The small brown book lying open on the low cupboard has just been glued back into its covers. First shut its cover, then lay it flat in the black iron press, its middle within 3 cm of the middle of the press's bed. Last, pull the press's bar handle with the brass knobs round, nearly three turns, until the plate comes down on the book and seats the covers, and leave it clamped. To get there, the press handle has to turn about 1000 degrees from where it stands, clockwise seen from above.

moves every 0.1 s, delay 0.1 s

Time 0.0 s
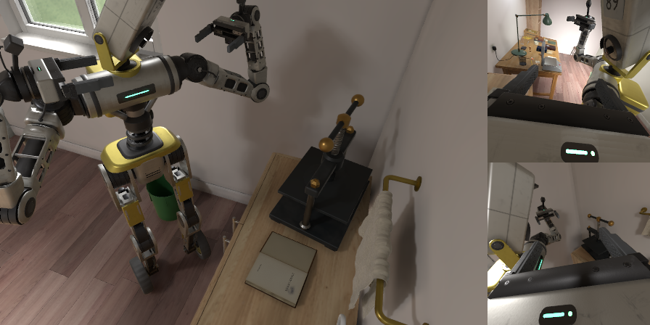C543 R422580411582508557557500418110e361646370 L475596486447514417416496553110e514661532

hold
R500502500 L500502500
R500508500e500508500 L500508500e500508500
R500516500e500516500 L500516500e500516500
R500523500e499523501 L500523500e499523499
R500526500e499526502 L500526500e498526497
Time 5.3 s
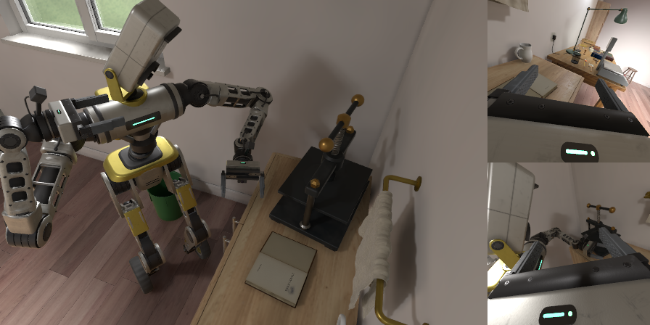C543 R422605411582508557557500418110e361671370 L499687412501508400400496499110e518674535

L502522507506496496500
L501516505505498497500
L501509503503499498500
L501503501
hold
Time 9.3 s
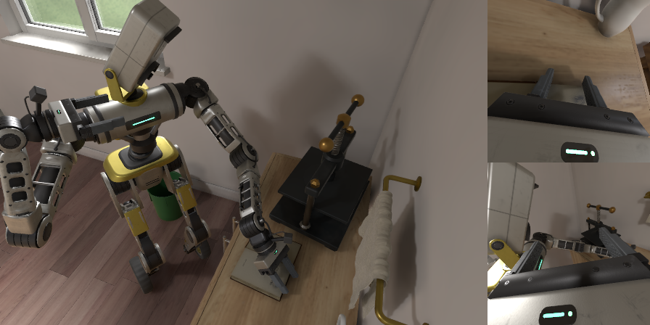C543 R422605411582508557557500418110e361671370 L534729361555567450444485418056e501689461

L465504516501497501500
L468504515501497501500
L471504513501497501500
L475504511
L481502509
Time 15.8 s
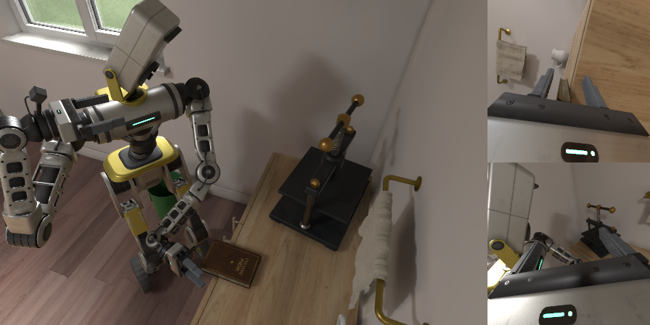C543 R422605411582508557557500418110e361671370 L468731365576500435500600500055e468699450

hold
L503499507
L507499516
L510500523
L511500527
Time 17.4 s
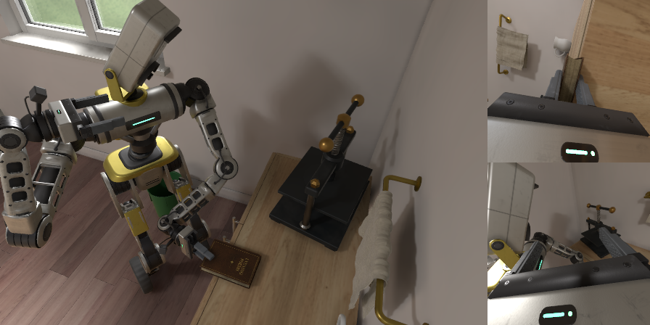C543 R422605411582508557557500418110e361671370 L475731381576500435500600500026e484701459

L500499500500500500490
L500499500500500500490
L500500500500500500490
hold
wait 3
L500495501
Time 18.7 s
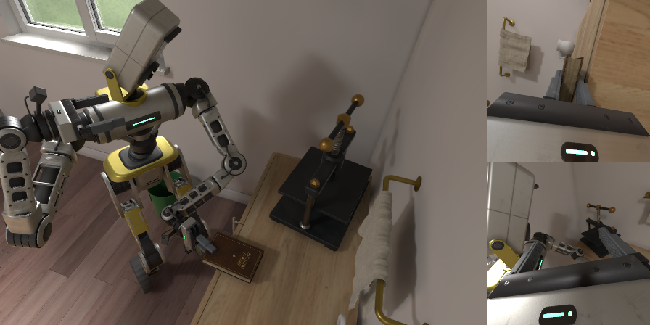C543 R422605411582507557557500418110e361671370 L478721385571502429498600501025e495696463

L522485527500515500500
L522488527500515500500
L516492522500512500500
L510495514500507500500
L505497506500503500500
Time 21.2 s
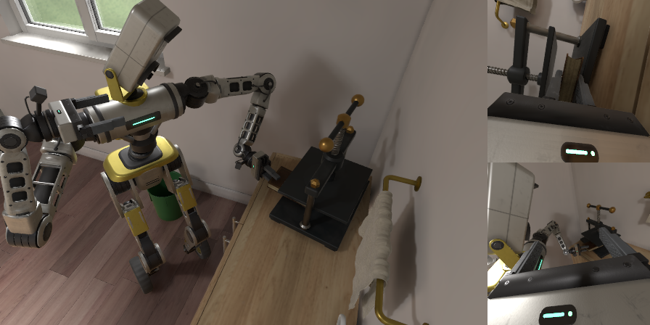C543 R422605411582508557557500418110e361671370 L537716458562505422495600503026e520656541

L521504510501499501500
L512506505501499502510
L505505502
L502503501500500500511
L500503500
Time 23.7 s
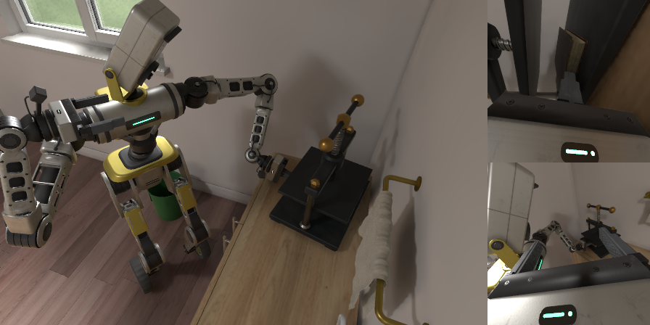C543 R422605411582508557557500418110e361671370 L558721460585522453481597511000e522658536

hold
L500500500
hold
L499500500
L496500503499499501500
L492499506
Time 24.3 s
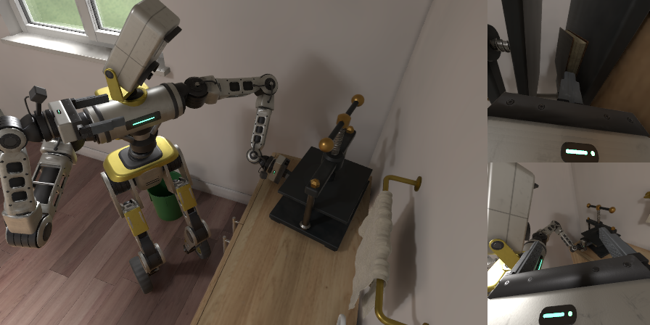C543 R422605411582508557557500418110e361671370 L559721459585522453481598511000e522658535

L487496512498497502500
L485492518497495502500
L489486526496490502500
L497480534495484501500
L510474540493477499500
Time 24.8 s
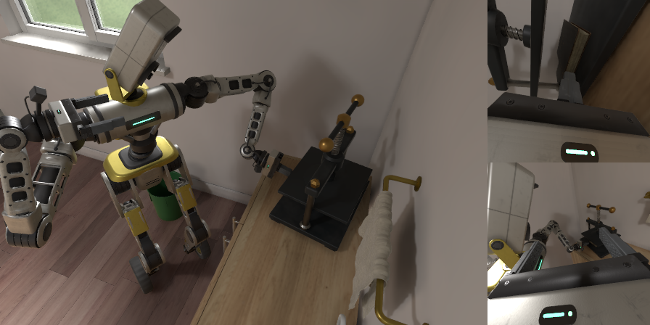C543 R422605411582508557557500418110e361671370 L553717467588523459477597505000e520656540

L520470545492472498500
L525468546491470499500
L526466543490471500500
L523464533489475503500
L520462520486479507500
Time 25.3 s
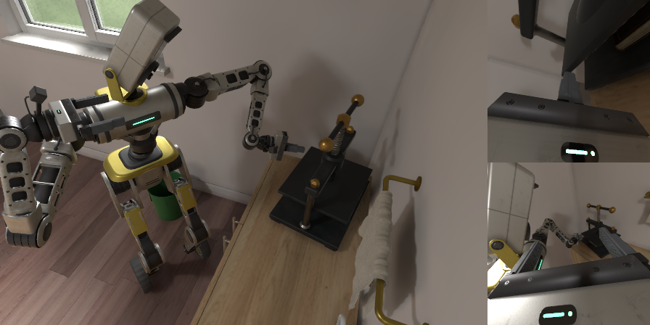C543 R422605411582507557557500418110e361671370 L563701490598520503481596479000e516649548

L516460503482485512500e490496513
L512458489479491516500e492500510
L509457481476495519500e498503502
L508456476475496520500
L508456473474497519500
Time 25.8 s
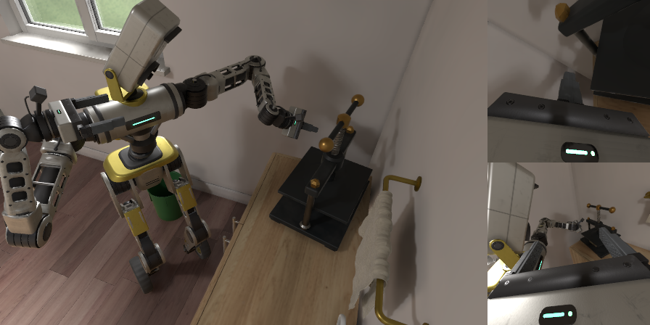C543 R422605411582508557557500418110e361671370 L571679491586548516469576442000e512648553

L507455472474497519500
L506454473474497520500
L506454473475498519500
L505459475478498517500
L504466479481498514500
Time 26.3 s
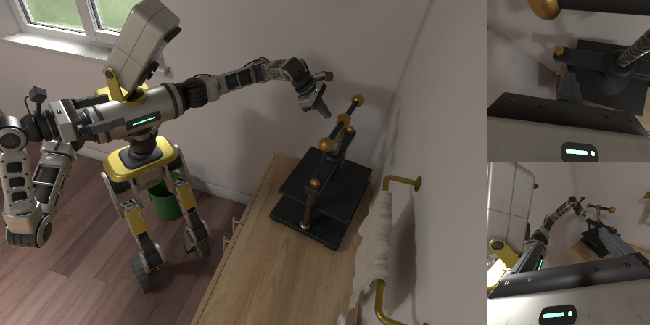C543 R422605411582508556557500418110e361671370 L575651475560579486453520414000e521645538

L504475485487498510500
L503484491492499506500
L501493496496499503500
hold
hold
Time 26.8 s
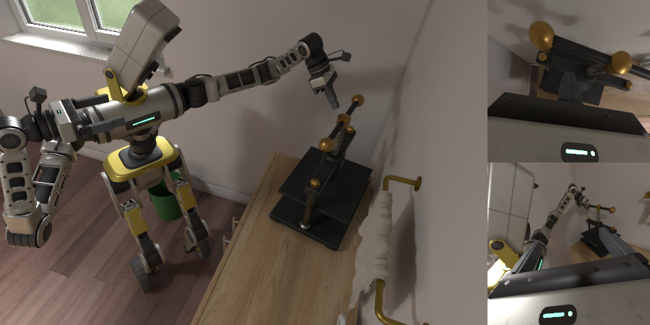C543 R422605411582508557557500418110e361671370 L576641469548583473454497411000e524642532

hold
hold
L509501495
L518501489
L526501481501500501500
L531501474501500502500e509488466
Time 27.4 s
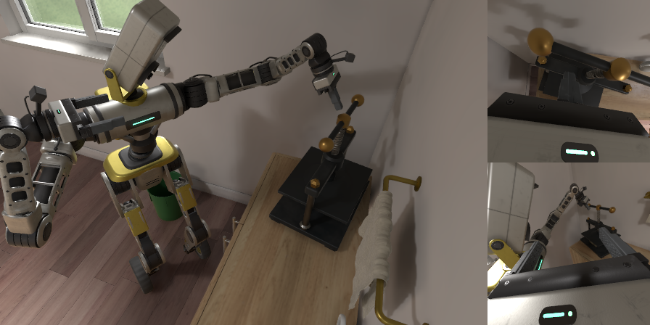C543 R422605411582508557557500418110e361671370 L580642467548583473454497411000e525641529

L530502463501500503500
L526502448501500502500
L510502441501501501500
L494501443501501500500
L478501451500500499500
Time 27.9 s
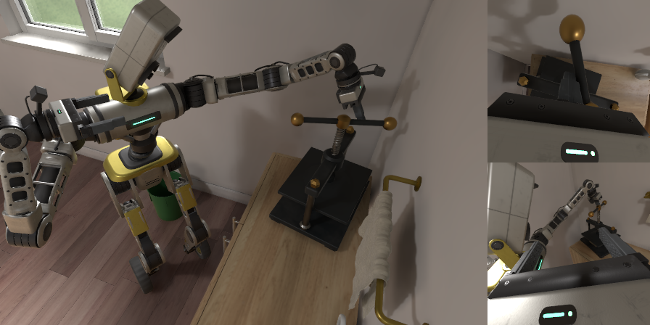C543 R422605411582508556557500418110e361671370 L593643446544587475455498411000e529635505

L464502453498501498500
L452505465498501497500
L445506484499500496500e502508516
L445506505499500497500
L446506520499500497500
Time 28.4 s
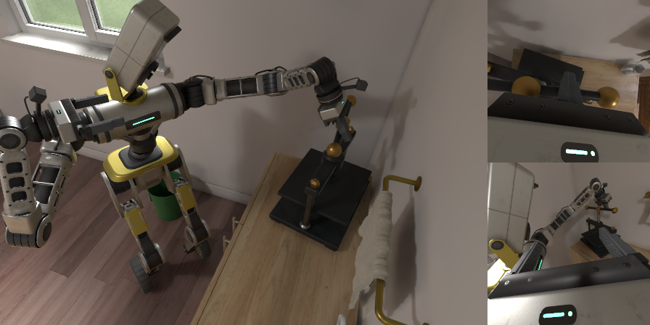C543 R422605411582508557557500418110e361671370 L573643428548584473454498411000e529636501

L458506537498500497500
L475504552
L493503559499500500500
L509502558
L526503551
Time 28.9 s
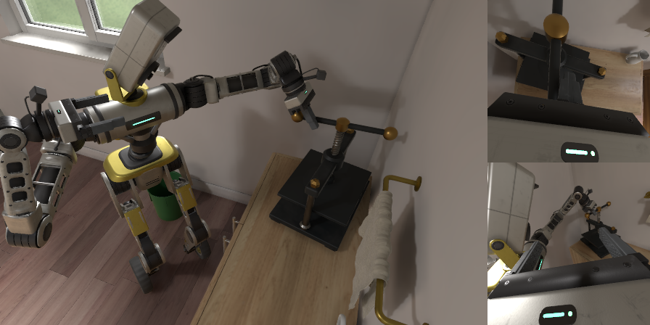C543 R422605411582508557557500418110e361671370 L556645449552580471454497411000e527641524

L541503541501499501500
L552502524502499502500
L557502506502500503500
L554502485502500504500e514490462
L546502469503499504500e515486448
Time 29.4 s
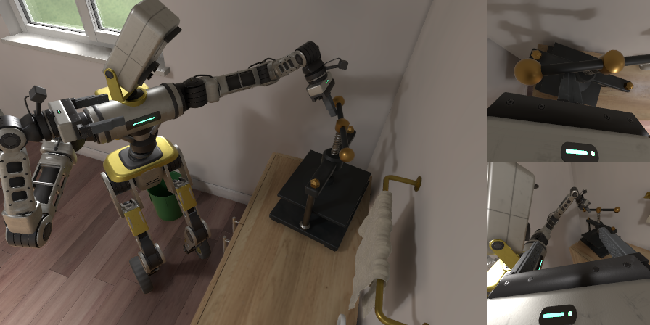C543 R422605411582508557557500418110e361671370 L578646465549583472454497411000e524644532

L532502453502500503500e512485442
L517502444502500502500
L499502442
L485501446
L468502451498501498500
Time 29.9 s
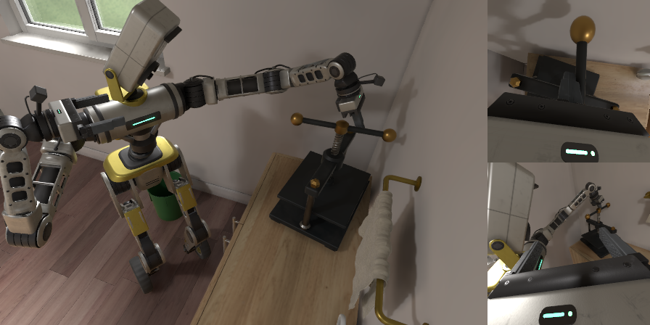C543 R422605411582508556557500418110e361671370 L592648441544587476455498411000e529636501

L454504459498501497500
L446506478498500497500
L443506495498500496500
L445506514499500497500e500508532
L451507532499500497500e497506543
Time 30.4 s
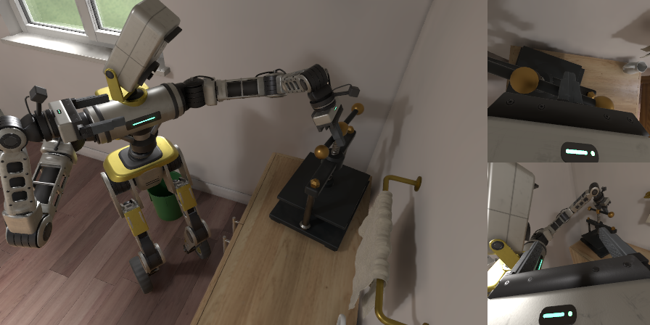C543 R422605411582508557557500418110e361671370 L570648429549583472454497411000e529640504

L468505547499500498500
L485503556499500499500
L504503557
L520503554
L536503543
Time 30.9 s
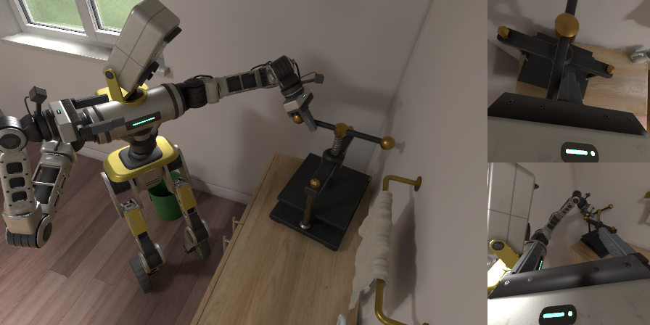C543 R422605411582507557557500418110e361671370 L557650453552580471454497411000e525644530

L548502531501500502500
L555502511502500503500
L557502492502499503500
L549502473502499504500e518490451
L538502458503500504500
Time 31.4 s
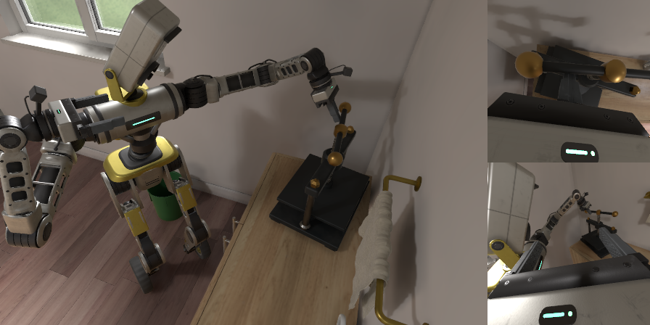C543 R422605411582508556557500418110e361671370 L585652463547584473454497411000e527643525

L521502447502500502500
L505502442501500501500
L488502445
L475501449499501498500
L458503456499501497500
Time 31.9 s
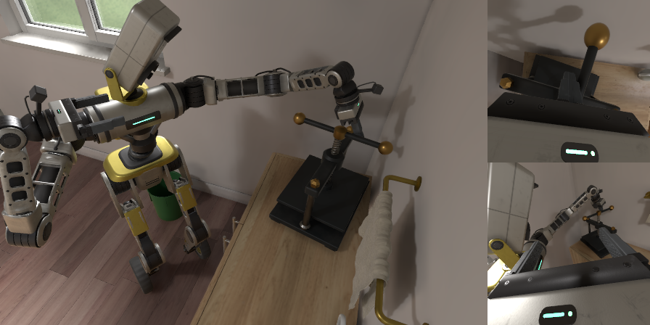C543 R422605412582508556557500418110e361671370 L591653440544587476455498411000e529640504

L448505468498500497500e500505504
L443507486498500497500
L443508500498500497500
L447508514499500498500
L459505529499500498500
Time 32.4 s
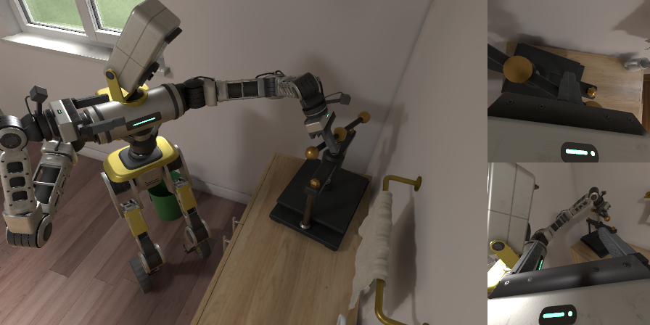C543 R422605411582508557557500418110e361671369 L565654428549583473454498411000e529642506

L474503538499500499500
L484503539499500499500
L494502537
L500501534
L505501530500500500500
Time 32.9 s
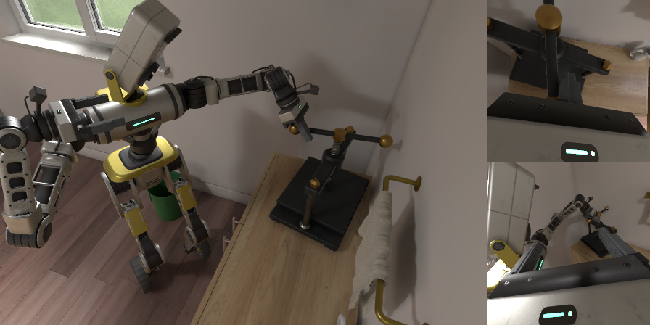C543 R422605411582507557557500418110e361671369 L552656446552581471454498411000e527645526

L507501527
L508501526
L508502525
L507502522
hold
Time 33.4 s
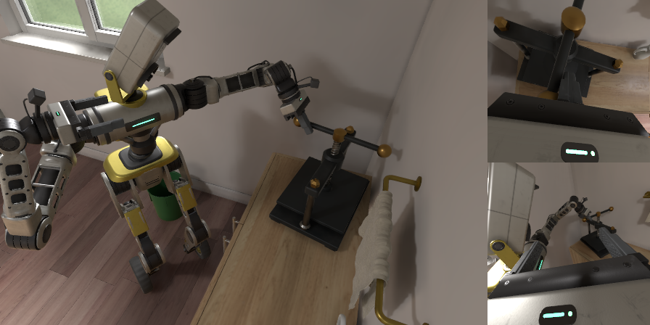C543 R421606410582507557557500418110e361671369 L555656454551580468452496413000e523646536

hold
L503501516
L501501512
L496496505
L491490499501498500510
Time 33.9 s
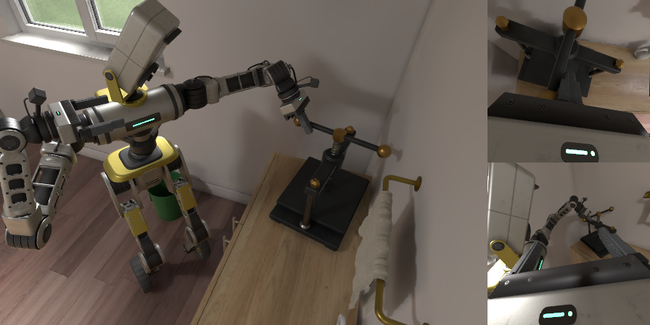C543 R422606410582507557557500418110e361671369 L554656454551580470453497412000e523646535

L485477497500499500507
L483467498500500500537e505488486
L480463506e504487487
L478464511500500500540e503488488
L478471512500500500540e501489494
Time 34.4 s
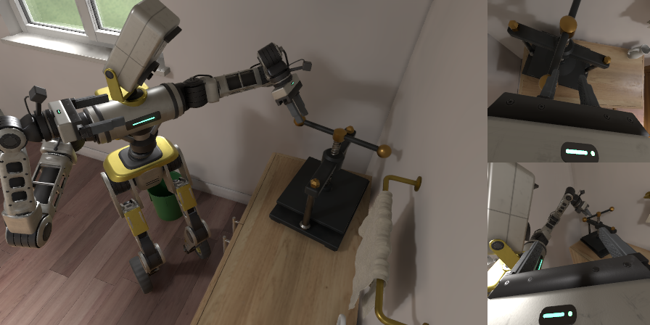C543 R422605411582508557557500418110e361671370 L544639457552580471454497411050e526641528

L480477511500500500540e497484502
L482481511500500500533e493479509
L485485509e492481511
L488489507e494487508
L494494504e497493502
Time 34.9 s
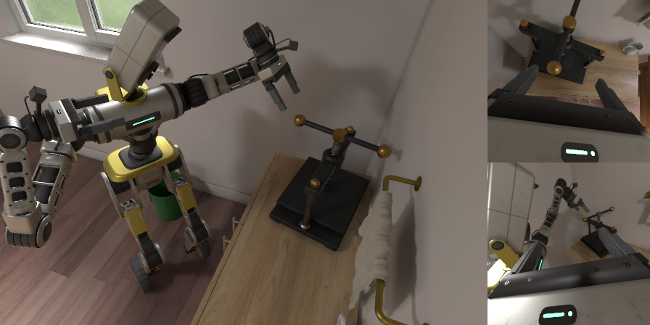C543 R422605411582507557557500418110e361671370 L536630462552580471454497411110e523633530

Le499498501
hold
hold
hold
hold
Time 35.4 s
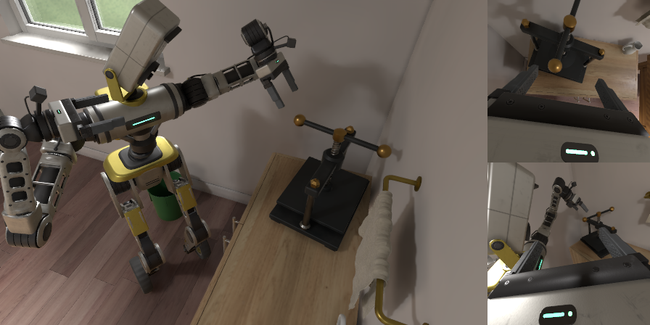C543 R422605411582508557557500418110e361671370 L535629462552580471454497411110e523632531

hold
hold
hold
hold
hold
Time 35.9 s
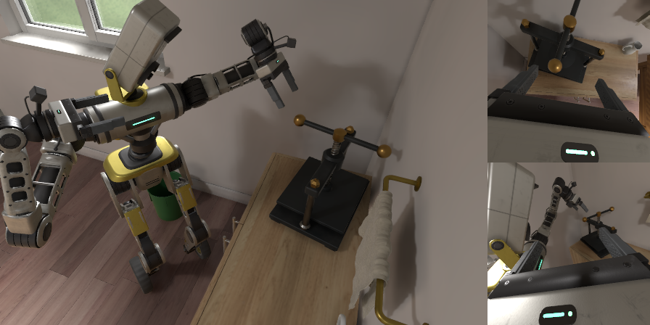C543 R422605411582508557557500418110e361671370 L535629462552580471454497411110e523632531

done
